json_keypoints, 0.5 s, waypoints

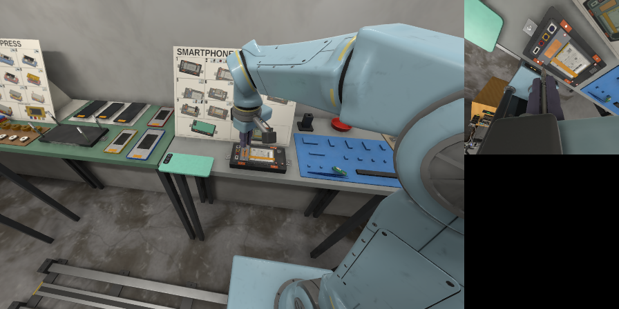R 382 212 104, 0 0 -100, 76 -65 0, 7. Base. Head 8 46. Camera 20 196 427, 69 10 -72, 14 -99 0
{"arm": {"points": [381.8, 211.8, 223.6, 371.9, 220.7, 103.6, 392.3, 203.1, 103.6]}, "base": [0.0, 0.0, 0.000], "head": [0.141, 0.802]}

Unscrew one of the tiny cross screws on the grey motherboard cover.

{"arm": {"points": [384.2, 215.5, 223.5, 386.1, 224.4, 103.4, 383.8, 204.5, 103.6]}, "base": [0.0, -0.1, 0.000]}
